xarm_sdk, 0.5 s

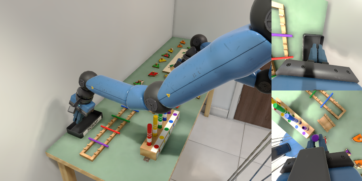R 528 -40 150, 12 45 -89, 96 -27 0, 17. L 685 402 77, 29 23 -93, 88 33 36, 7. Base. Camera -61 659 707, 66 -52 -54, -62 -78 -1
right.set_servo_cartesian([528.2, -40.2, 149.5, -179.8, -27.7, 74.1])
right.set_gripper_position(156)
left.set_servo_cartesian([685.4, 402.0, 76.6, 159.0, -5.8, 112.6])
left.set_gripper_position(62)
base.move(0.0, 0.0, 0.0)

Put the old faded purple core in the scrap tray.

right.set_servo_cartesian([527.8, -40.8, 149.8, -179.8, -27.8, 74.1])
right.set_gripper_position(0)
left.set_servo_cartesian([686.6, 408.5, 67.3, 159.1, -2.9, 114.5])
left.set_gripper_position(39)
base.move(0.0, -0.1, 0.0)
